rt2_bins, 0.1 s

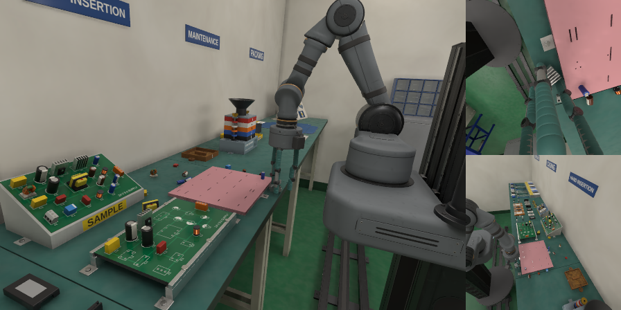R 307 -143 16, 0 0 -100, 92 39 0, 50. Base. Camera 152 669 353, 36 -89 -28, -92 -39 5

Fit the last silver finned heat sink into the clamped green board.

0 129 128 128 128 128 130 181 128 128 128
